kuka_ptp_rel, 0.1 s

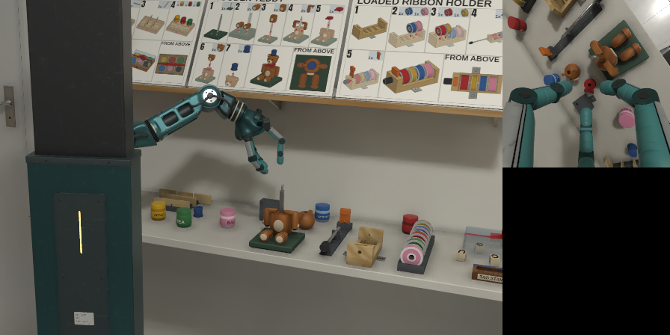R joints 65 -3 120 -23 -55 -158, 203 -407 203, 3 -44 -90, -6 90 -44, 43, tips 0 -31 153, 26 15 153, -25 15 153. Torso joints 758. Base. Camera -1573 -461 641, 97 6 -24, 6 -100 2

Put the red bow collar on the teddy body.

GRIP(56.4)
